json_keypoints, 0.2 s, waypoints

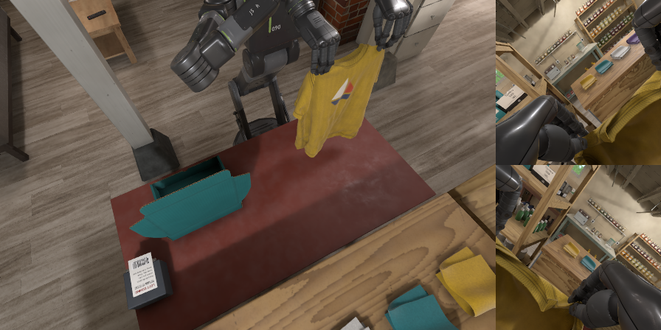R 420 -88 462, 30 4 -95, 94 14 30, 0, tips 14 40 125, 22 49 125, 3 50 125, -13 47 121, -28 49 109. L 419 98 462, 29 -5 -95, -94 16 -30, 0, tips 14 -41 125, 21 -52 126, 4 -50 125, -13 -47 122, -28 -49 109. Base. Camera 835 -494 932, -45 17 -88, 44 90 -5
{"right": {"points": [384.0, -93.3, 576.3, 410.1, -89.5, 458.8, 429.0, -86.7, 464.8], "thumb": [13.8, 39.9, 124.8], "index": [21.9, 49.2, 125.3], "middle": [2.9, 49.6, 125.4], "ring": [-12.7, 46.8, 121.5], "little": [-27.6, 49.0, 109.2]}, "left": {"points": [383.3, 104.4, 576.8, 409.2, 100.1, 459.3, 428.0, 96.9, 465.3], "thumb": [14.0, -41.0, 124.7], "index": [21.1, -51.9, 125.9], "middle": [3.7, -50.3, 124.7], "ring": [-12.5, -47.4, 121.9], "little": [-27.8, -49.1, 109.2]}, "base": [0.0, 0.0, 0.000]}

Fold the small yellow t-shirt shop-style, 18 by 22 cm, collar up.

{"right": {"points": [376.5, -93.0, 579.1, 403.4, -89.3, 461.8, 422.2, -86.5, 467.9], "thumb": [20.0, 76.0, 105.6], "index": [18.3, 28.6, 115.2], "middle": [4.8, 39.4, 119.8], "little": [-27.5, 49.7, 109.1]}, "left": {"points": [375.9, 105.2, 579.0, 402.7, 100.9, 461.7, 421.4, 97.6, 467.8], "thumb": [20.1, -76.9, 105.5], "index": [18.8, -31.3, 116.2], "middle": [5.0, -41.9, 120.5], "ring": [-12.5, -48.0, 121.9], "little": [-27.7, -49.8, 109.2]}, "base": [-27.3, 0.8, 0.003]}
